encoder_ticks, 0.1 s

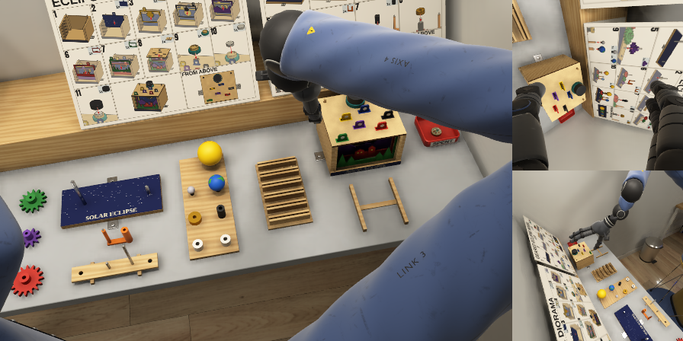R joints 127 33 -119 121 -56 -21 152, 825 -78 277, 69 13 -71, 64 34 69, 152, tips 0 -92 176, 15 90 179, -15 90 178. Torso joints 554. Base. Camera 52 -385 1096, 50 30 -81, 44 -90 -6
3488,2420,699,3429,1407,1805,3781,152,0,-92,176,15,90,179,-15,90,178,554,0,0,2048

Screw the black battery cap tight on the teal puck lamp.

done
